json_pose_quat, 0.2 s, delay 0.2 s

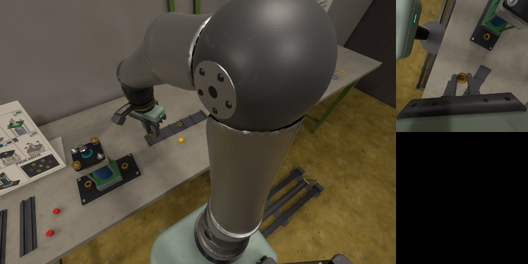R 397 45 213, 0 0 -100, 85 52 0, 23. Base. Camera -3 110 679, 53 -33 -78, -53 -85 0
{"arm": {"position": [0.397, 0.045, 0.213], "rotation": [0.002, 0.488, 0.873, -0.001], "gripper": 0.023}, "base": [0.000, 0.000, 0.000]}

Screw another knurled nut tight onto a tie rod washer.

{"arm": {"position": [0.405, 0.130, 0.240], "rotation": [0.003, 0.240, 0.971, 0.002], "gripper": 0.000}}
